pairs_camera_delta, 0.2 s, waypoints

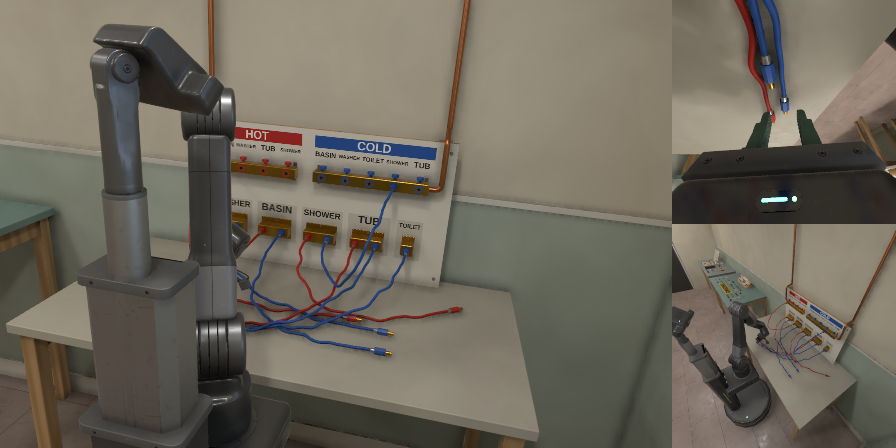R -378 218 1291, -55 79 25, 6 34 -94, 36. Base. Camera 1531, 6 -94 -34

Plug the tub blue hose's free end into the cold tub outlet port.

position x=-2 y=+2 z=+1 rotation rx=+0.0 ry=+0.7 rz=+0.3 | base forward=+0 left=+0 turn_left=+0.0
